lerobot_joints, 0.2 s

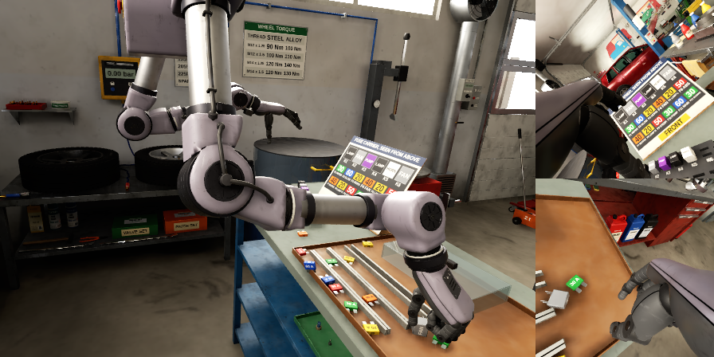R joints -9 22 91 4 -67 64, 383 -446 93, -6 26 -96, 54 -81 -25, 21, tips 15 21 125, 23 72 126, 5 44 74, -11 40 66, -27 38 59. L joints -25 5 135 0 -45 -2, 408 288 310, 47 8 -88, -88 10 -46, 96, tips 15 12 123, 26 -105 124, 5 -106 125, -16 -106 122, -40 -102 103. Torso joints 714. Base. Camera -83 -803 508, 36 89 -29, 93 -36 5
{"right_j1.pos": -9.0, "right_j2.pos": 21.9, "right_j3.pos": 91.2, "right_j4.pos": 3.8, "right_j5.pos": -66.6, "right_j6.pos": 64.2, "right_grip.pos": 22, "right_thumb_x.pos": 14.6, "right_thumb_y.pos": 21.3, "right_thumb_z.pos": 124.8, "right_index_x.pos": 22.7, "right_index_y.pos": 71.5, "right_index_z.pos": 125.8, "right_middle_x.pos": 5.0, "right_middle_y.pos": 43.8, "right_middle_z.pos": 73.8, "right_ring_x.pos": -11.3, "right_ring_y.pos": 40.3, "right_ring_z.pos": 65.8, "right_little_x.pos": -27.1, "right_little_y.pos": 38.0, "right_little_z.pos": 59.1, "left_j1.pos": -25.0, "left_j2.pos": 5.0, "left_j3.pos": 135.0, "left_j4.pos": -0.2, "left_j5.pos": -45.0, "left_j6.pos": -2.3, "left_grip.pos": 100, "left_thumb_x.pos": 15.0, "left_thumb_y.pos": 12.0, "left_thumb_z.pos": 123.1, "left_index_x.pos": 25.9, "left_index_y.pos": -105.4, "left_index_z.pos": 124.4, "left_middle_x.pos": 5.0, "left_middle_y.pos": -106.2, "left_middle_z.pos": 125.3, "left_ring_x.pos": -16.1, "left_ring_y.pos": -106.3, "left_ring_z.pos": 121.7, "left_little_x.pos": -39.7, "left_little_y.pos": -102.0, "left_little_z.pos": 103.2, "t1.pos": 713.9, "forward.pos": 0.0, "left.pos": 0.0, "turn_left.pos": 0.0}

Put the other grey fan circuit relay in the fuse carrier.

{"right_j1.pos": -12.1, "right_j2.pos": 24.5, "right_j3.pos": 90.0, "right_j4.pos": 18.3, "right_j5.pos": -46.8, "right_j6.pos": 61.6, "right_grip.pos": 23, "right_thumb_x.pos": 14.6, "right_thumb_y.pos": 21.4, "right_thumb_z.pos": 124.8, "right_index_x.pos": 22.8, "right_index_y.pos": 71.8, "right_index_z.pos": 125.8, "right_middle_x.pos": 5.0, "right_middle_y.pos": 43.9, "right_middle_z.pos": 73.6, "right_ring_x.pos": -11.6, "right_ring_y.pos": 40.8, "right_ring_z.pos": 65.6, "right_little_x.pos": -27.4, "right_little_y.pos": 37.9, "right_little_z.pos": 59.2, "left_j1.pos": -25.1, "left_j2.pos": 5.0, "left_j3.pos": 135.0, "left_j4.pos": -0.2, "left_j5.pos": -45.0, "left_j6.pos": -2.2, "left_grip.pos": 100, "left_thumb_x.pos": 15.0, "left_thumb_y.pos": 11.9, "left_thumb_z.pos": 123.1, "left_index_x.pos": 25.9, "left_index_y.pos": -105.4, "left_index_z.pos": 124.4, "left_middle_x.pos": 5.0, "left_middle_y.pos": -106.2, "left_middle_z.pos": 125.3, "left_ring_x.pos": -16.1, "left_ring_y.pos": -106.3, "left_ring_z.pos": 121.7, "left_little_x.pos": -39.7, "left_little_y.pos": -102.0, "left_little_z.pos": 103.2, "t1.pos": 713.9, "forward.pos": 0.0, "left.pos": 0.3, "turn_left.pos": 0.0}
